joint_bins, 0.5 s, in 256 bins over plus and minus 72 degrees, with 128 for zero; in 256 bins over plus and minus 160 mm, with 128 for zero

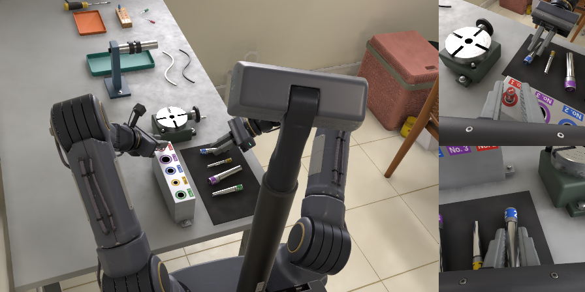R joints 20 62 8 66 30 65 59, 592 -145 25, 2 83 -56, 100 -3 0, 16. L joints -9 39 -11 102 75 34 55, 560 43 126, 40 -71 -59, -87 -49 0, 22. Torso joints 484. Camera -427 268 1120, 66 -27 -70, -30 -95 9

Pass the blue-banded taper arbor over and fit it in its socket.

125 116 129 132 128 132 133 1 126 113 128 128 105 134 101 86 128
